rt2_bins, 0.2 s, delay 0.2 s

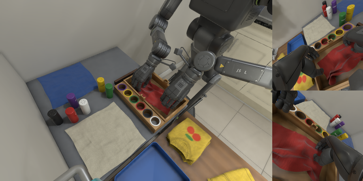R 437 46 24, -1 0 -100, 99 17 -1, 21, tips 16 34 122, 21 69 124, 4 72 124, -13 71 122, -28 73 109. L 401 201 100, -14 -15 -98, -97 -17 17, 46, tips 15 -16 124, 21 -77 126, 4 -77 126, -12 -78 122, -28 -79 109. Base. Camera 755 425 608, -37 -50 -78, -86 51 8

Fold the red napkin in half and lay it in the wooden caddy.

0 128 128 128 128 128 128 152 128 128 128 128 130 128 128 129 129 128 128 128 128 128 128 128 128 128 128 128 128 133 128 128 128 128 128 128 128 128 128 128 128 128 128 128 128 128 128 128
